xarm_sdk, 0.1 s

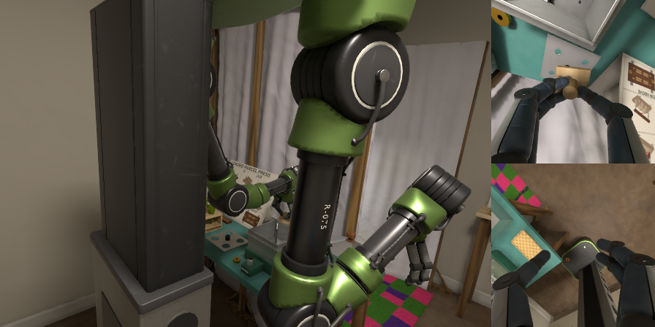R 390 -252 1072, 16 -2 -99, -57 -82 -8, 69, tips 0 -44 145, 12 43 147, -12 42 147. L 640 314 939, 36 13 -92, -31 95 2, 11, tips 0 14 144, 12 -14 146, -12 -15 146. Base. Camera -296 -444 1436, 65 72 -23, 75 -66 6
right.set_servo_cartesian([390.4, -251.6, 1071.9, -175.6, -8.0, -35.4])
right.set_gripper_position(466)
right.move_thumb(0.0, -43.7, 145.3)
right.move_index(11.5, 42.7, 146.5)
right.move_middle(-11.5, 42.4, 146.7)
left.set_servo_cartesian([639.5, 314.0, 938.7, 178.8, 22.4, -162.6])
left.set_gripper_position(74)
left.move_thumb(0.0, 13.5, 143.9)
left.move_index(11.5, -14.5, 146.1)
left.move_middle(-11.5, -14.7, 145.6)
base.move(0.0, 0.0, 0.0)

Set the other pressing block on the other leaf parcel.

right.set_servo_cartesian([390.4, -251.8, 1071.8, -175.6, -8.0, -35.4])
right.set_gripper_position(467)
right.move_thumb(0.0, -43.8, 145.2)
right.move_index(11.5, 43.0, 146.5)
right.move_middle(-11.5, 42.8, 146.7)
left.set_servo_cartesian([620.7, 348.2, 940.3, 189.9, 26.6, -136.4])
left.set_gripper_position(0)
left.move_thumb(0.0, -5.4, 135.0)
left.move_index(11.5, 3.1, 139.1)
left.move_middle(-11.5, 1.0, 138.8)
base.move(0.0, -0.1, 0.0)
